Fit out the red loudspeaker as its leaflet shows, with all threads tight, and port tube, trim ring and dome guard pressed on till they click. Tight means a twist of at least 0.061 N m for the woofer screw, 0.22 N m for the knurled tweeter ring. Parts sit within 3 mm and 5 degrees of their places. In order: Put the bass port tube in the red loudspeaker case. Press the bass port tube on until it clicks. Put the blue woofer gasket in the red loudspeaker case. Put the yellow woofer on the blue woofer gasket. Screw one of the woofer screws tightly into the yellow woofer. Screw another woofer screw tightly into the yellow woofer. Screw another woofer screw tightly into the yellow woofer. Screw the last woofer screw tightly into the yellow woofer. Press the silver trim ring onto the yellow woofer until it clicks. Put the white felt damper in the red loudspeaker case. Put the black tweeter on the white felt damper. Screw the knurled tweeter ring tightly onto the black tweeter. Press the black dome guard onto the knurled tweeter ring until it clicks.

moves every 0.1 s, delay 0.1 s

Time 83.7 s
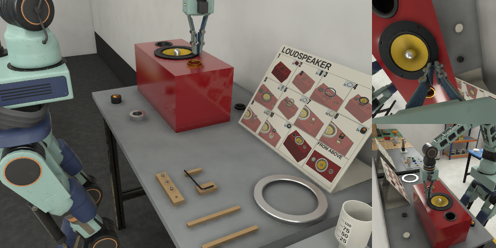C528 R510582550499600501597501523006e441468519

R500501499499534500500
R500501499499512499500
hold
hold
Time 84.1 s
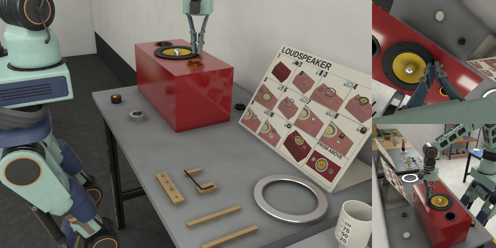C528 R510582550499600500596501471006e439470523

R500501499500500501515
R500501499500500500509
R500501500500499500500
hold
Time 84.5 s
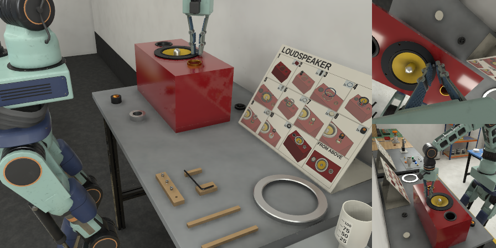C528 R510582549499600500596501471015e439470522

R501500501500495500500
R500500501500476500500
R500499500500454500500
R500499500500443500500
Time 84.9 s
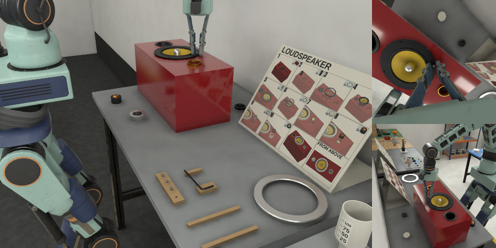C528 R510582550499600500599501486015e439469522

R500500500500443500500
R500500500500441500500
R500500500500442501500
R500500500500442501500
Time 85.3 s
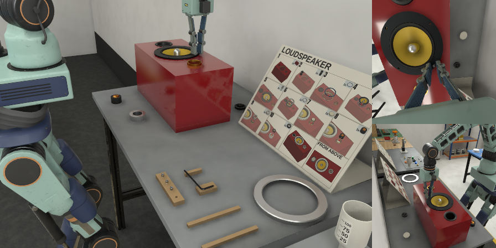C528 R510582550499600500575501566015e443468516

R500500500500442500500
R500500500500441500500
R500500500500442500500
R500500500500443500500
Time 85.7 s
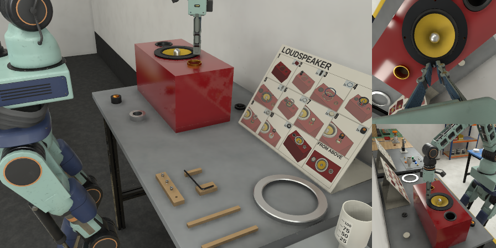C528 R510581550499600500497500600015e447467510

R500500500500442501500
R500500500500442501500
R500500500500442500500
R500500500500442500500
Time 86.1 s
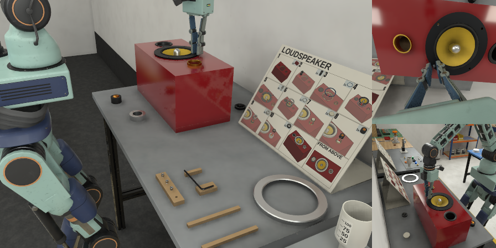C528 R510581550499600500422499563015e450467504

R500500500500443500500
R500500500500442501500
R500500500500442501500
R500500500500442500500
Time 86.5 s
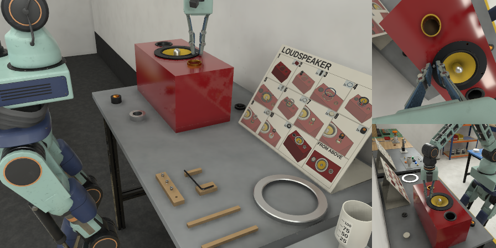C528 R510581550499600500402499480015e454468499

R500501500500442500500
R500500500500442500500
R500500500500442500500
R499501500500442501500
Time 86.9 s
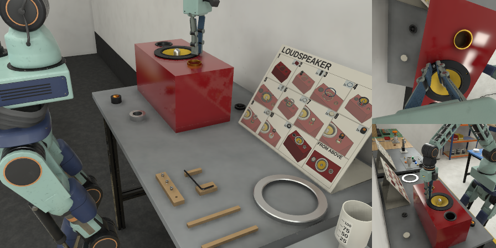C528 R510581550499600500452499412015e458470493

R500501500500446501484
R501501500501465500500
hold
R499500500500499500500
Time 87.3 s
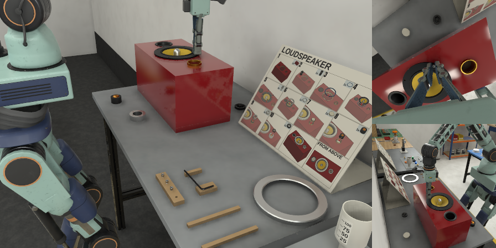C528 R510581550499600500523500403007e462472488

R499500500499504500500
R499500500500523500500
R499500500500544500500
R500500500500553500500
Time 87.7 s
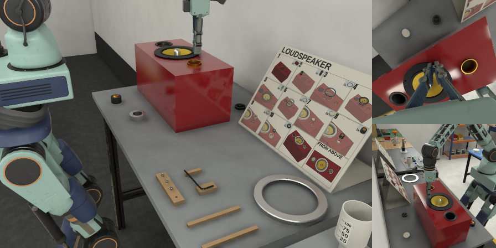C528 R510581550499600500510500400006e461471489

R500500500499555500500
R500500500500556500500
R500500500500555500500
R500500500500555500500
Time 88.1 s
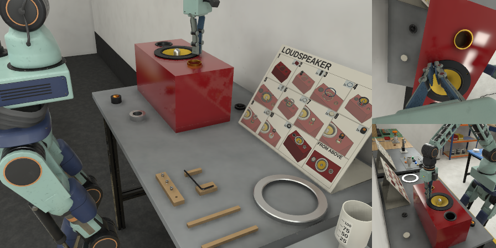C528 R510581550499600500434500424006e457469494

R500500500499555500500
R500500500500555500500
R500500500500555500500
R500500500500556500500
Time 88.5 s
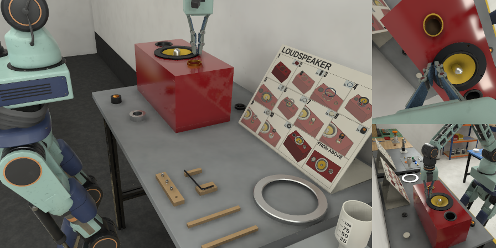C528 R510582550499600500400499497006e454468500

R500500500499555500500
R500500500500556500500
R500500500500555500500
R500500500500554500500
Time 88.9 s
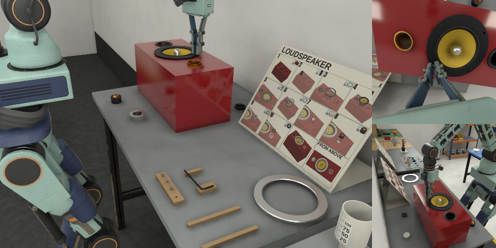C528 R510582550499600500431499572006e450467505

R500500500499555500500
R500500500499555500500
R500500499500555499500
R500500499500554499500
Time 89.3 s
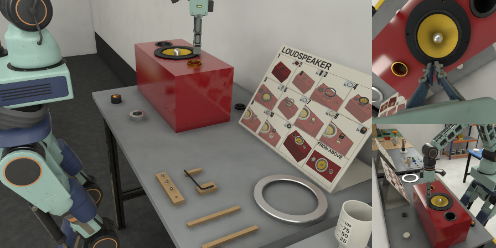C528 R510582550499600500507500600006e446467511

R500500499500555500500
R500500499499555500500
R500500499499556500500
R500500499500555500500
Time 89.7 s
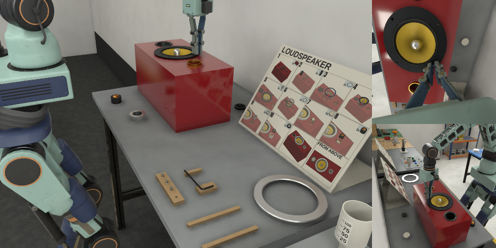C528 R510582550499600500577501563006e443468516

R500500499500555500500
R500500499499556500500
R500500499499554500500
R500500499499555499500
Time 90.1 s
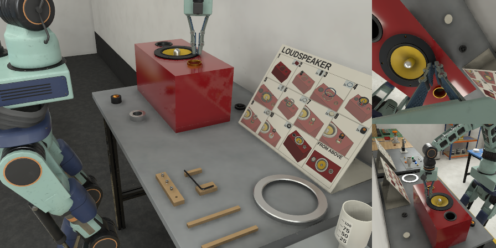C528 R510582550498600501599502485006e440469522

R500500499499552499500
R500500499499533500500
R500501500500512500500
hold
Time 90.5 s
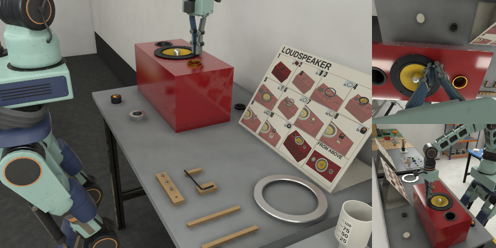C528 R510582550499600500567501426007e436472527

hold
R501501500500499500514
R501501500500499500510
R500501500
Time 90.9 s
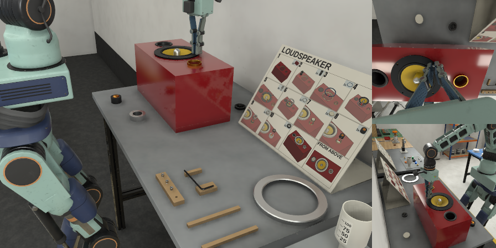C528 R510582550499600500566501425009e436471527

hold
hold
hold
hold
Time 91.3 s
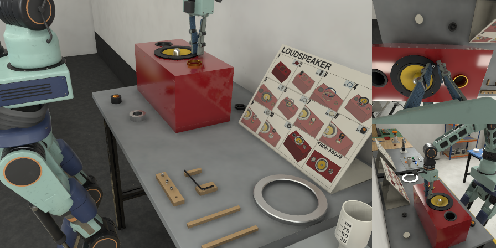C528 R510582550499600500566501425018e436471527

hold
R500499500
R500491499500498500500
R500482496500495500500
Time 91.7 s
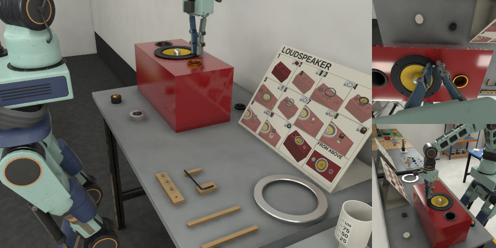C528 R510582550499600500566501425017e436471527

R497478482500487500500
R495479466499479500500
R495485455500475500500
R494492450500474500500
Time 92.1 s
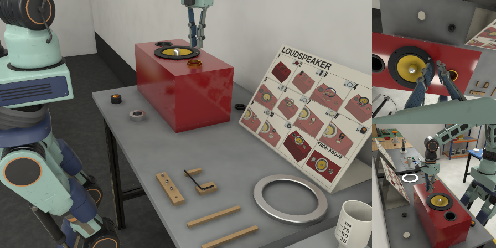C528 R509574542499600500579500439017e434465520

R494498449499473500500
R493501450499473501500
R493504450499474501500
R494505449499474500500
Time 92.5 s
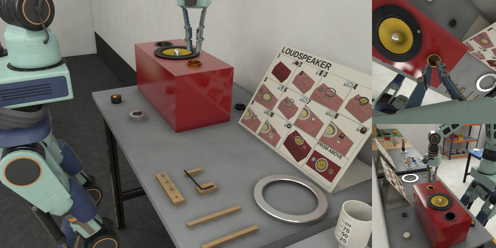C528 R506572521500600500597500475017e432457507

R493506449499473500500
R493507450500473500500
R494509450500473501500
R494510450499473501500
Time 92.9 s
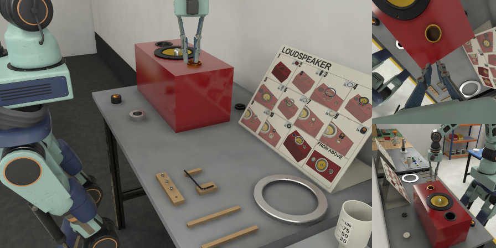C528 R504574499500600500599500514017e432454496

R494512451499474500500
R493513452499474500500
R493513451499473500500
R494515451499473500500
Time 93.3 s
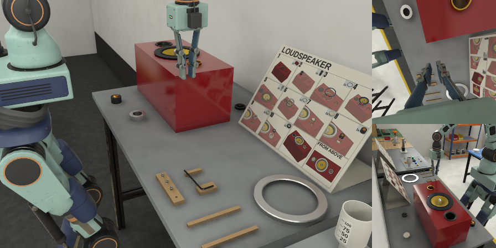C528 R501579477500600500586500552017e434453487

R493517452500473500500
R494517453500473500500
R493519452499473501500
R494521454499474501500
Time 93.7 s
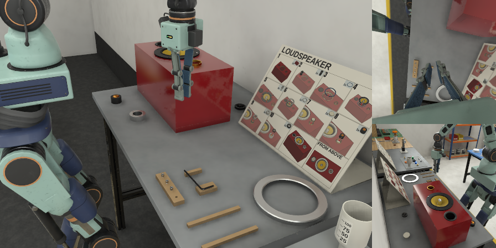C528 R498586457500600501558499581017e440454478

R494524455499473500500
R494525457499473500500
R494527458499473500500
R495531460500473500500
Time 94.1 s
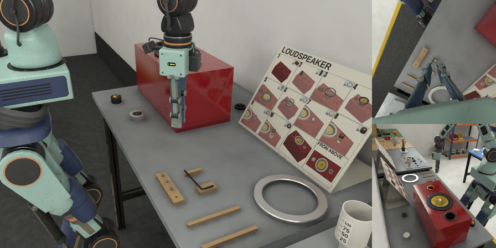C528 R495597437499600500522500598017e448459466

R495536463500473500500
R495538469500474500500
R497538478499476500500
R498537486499479500500
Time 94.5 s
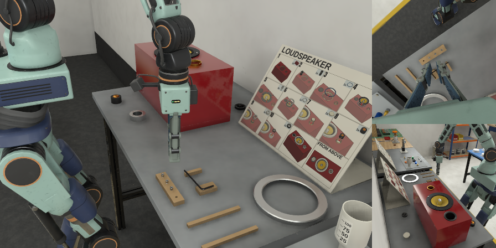C528 R493611421499600501482499598017e455468450

R500529493499486499500
R500520498500493499500
R500509500500497500500
hold
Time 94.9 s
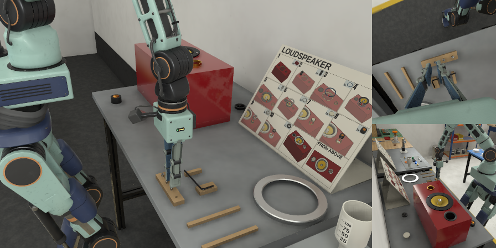C528 R493624417499600500461499592017e460477442

R500500500
hold
hold
hold
R498504501500499499500
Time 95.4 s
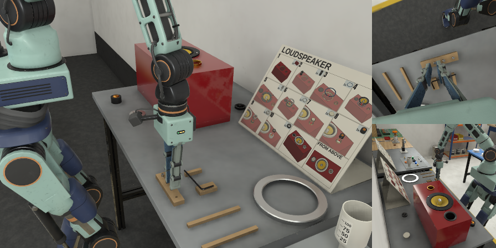C528 R493625418499600500460499592017e461478441

R496508502
R497509501
R499508500
R500505500
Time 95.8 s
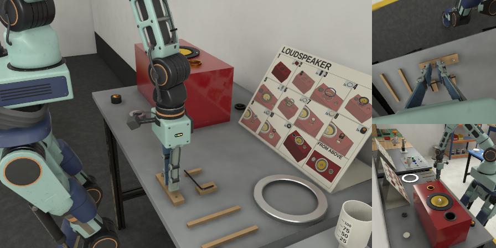C528 R492628418500600500459499591017e461479440

hold
R500500500
R500500500500500500483
hold
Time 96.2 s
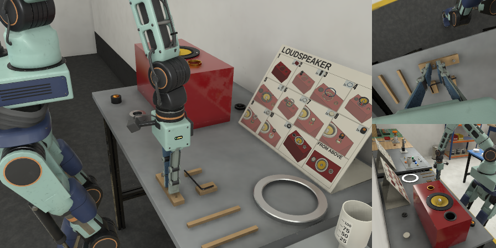C528 R492629418500600500459499591017e462480440

hold
hold
hold
hold
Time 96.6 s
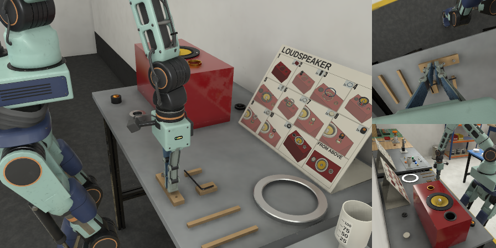C528 R492629418499600500459499591006e462480440

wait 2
R500491500500498500500
R500480502500495500500
R499471512500487500500
R497468524500478500500
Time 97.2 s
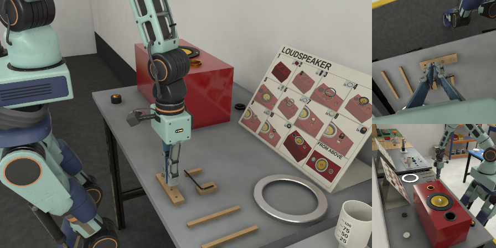C528 R492623419500600500454500589006e459477441

R496467532500473500500
R496469537500471501500
R496472540501471501500
R496475541501472501500
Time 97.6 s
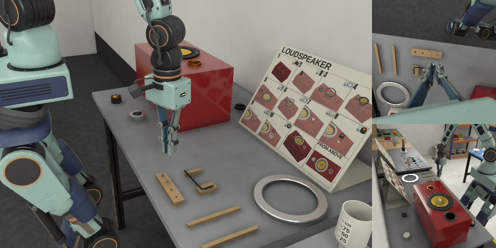C528 R490610433500600500423500563006e450465449

R495476542500472501500
R495477542500472500500
R495477543501472500500
R495478543501472501500
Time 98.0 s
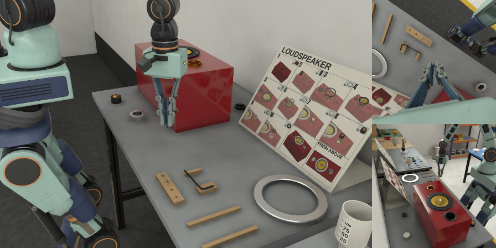C528 R488599451500600499403501526006e441457458

R495479543500472501500
R495479544500472500500
R495480544501472500500
R495481545501471501500
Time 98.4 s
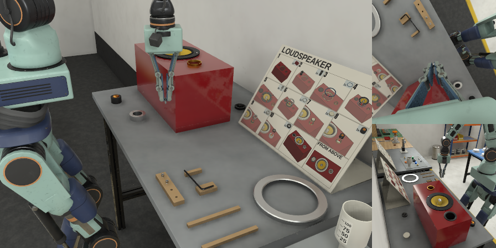C528 R486589470501600499401500483006e432451466

R496482545501471500500
R496481546501472500500
R494482545501472500500
R495483545500472500500
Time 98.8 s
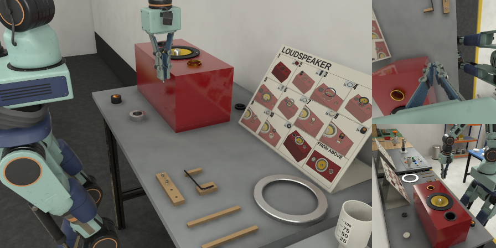C528 R483581489501600499418500443006e425449471

R495484546501472500500
R495484546501472501500
R495485546501471501500
R495486547501471500500
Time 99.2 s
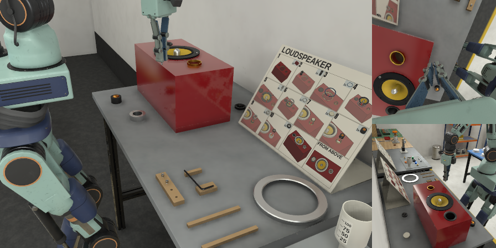C528 R481574509501600500449500414006e422448475

R494487547501472500500
R494487547500472500500
R495489547500472500500
R495491547501472500500
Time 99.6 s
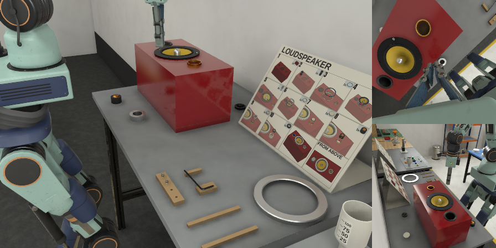C528 R478568529501600500489500401006e425449478

R495493548501472500500
R494495548501472500500
R494500548501472500500
R495506546501472500500
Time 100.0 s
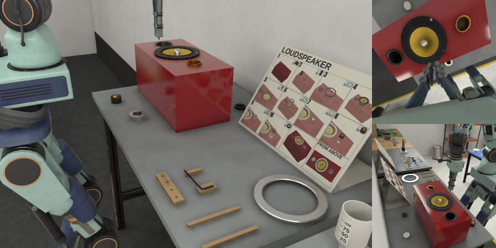C528 R476565550500600501532501405006e434452483

R496516537501474500500
R497523526501478500500
R498523514501486500500
R500517504
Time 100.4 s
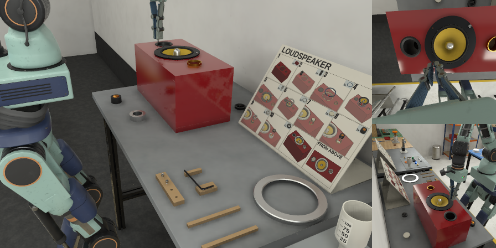C528 R474573564499600501563501422006e447460491

R499509499501499500500
R500503499
hold
hold
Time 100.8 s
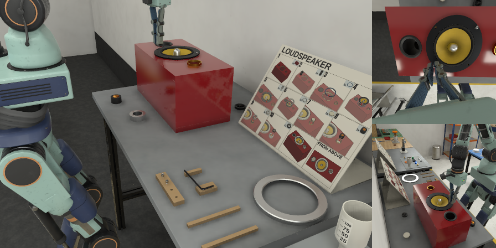C528 R474576564499600502565502424006e449462492

R498503498499500500500
R497505495498500500500
R498507496
R499506498
R500504500
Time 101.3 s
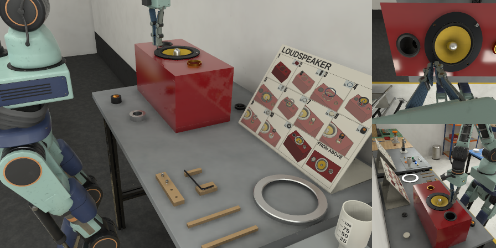C528 R474578563499600500565501424006e449462492

hold
hold
hold
R500503500
R500506500
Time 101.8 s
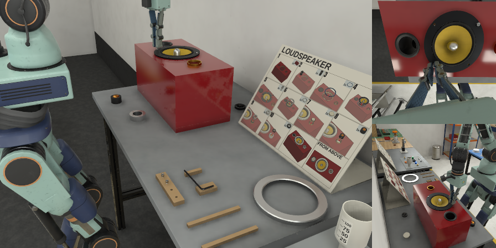C528 R474579563499600500565501424006e450462493

R500505500
R500502500500504500500
R500501500500523500500
R500501500500544500500
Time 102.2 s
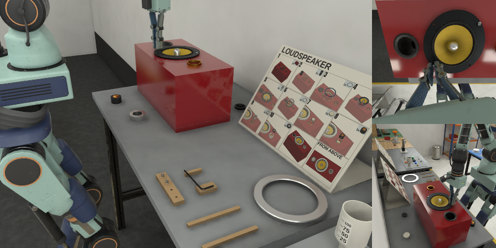C528 R474580563499600500563501422006e450463493

R500501500500553499500
R500501500499555499500
R500501500499556500500
R500501500500556500500
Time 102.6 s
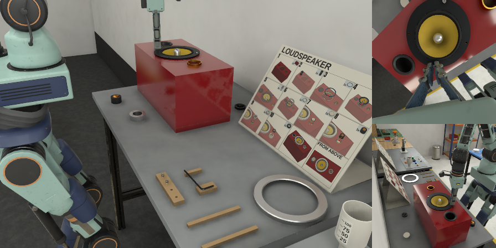C528 R474581563500600500495500400006e445460497

R500501500500555499500
R500501500500555500500
R500501500500556500500
R500501500500556500500
